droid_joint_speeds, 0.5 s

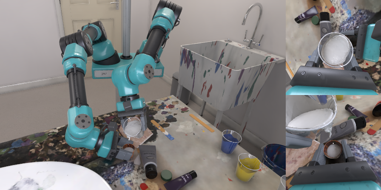R joints 4 76 45 55 64 67, 821 -85 27, 17 91 -37, 98 -18 0, 45. L joints -19 66 60 127 -45 29, 790 -57 106, 49 14 -86, -28 -91 -30, 59. Camera 1335 -154 580, -84 18 -52, 18 98 6

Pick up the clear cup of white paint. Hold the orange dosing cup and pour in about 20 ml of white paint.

[0.00, 0.00, 0.00, 0.00, 0.00, 0.00, 0.54, 0.01, -0.08, 0.21, -0.27, 0.32, 0.39, 0.39]
